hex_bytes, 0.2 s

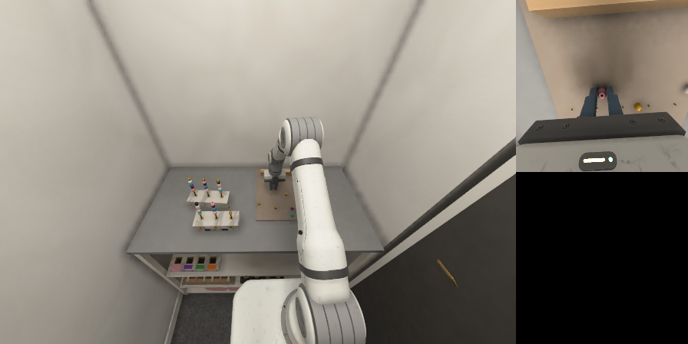R 88 739 647, 0 100 0, 100 0 3, 17. Base. Camera 1617, 0 69 72, 100 0 0

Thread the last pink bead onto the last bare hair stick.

7DB7CC6C6800800800DC4800800800
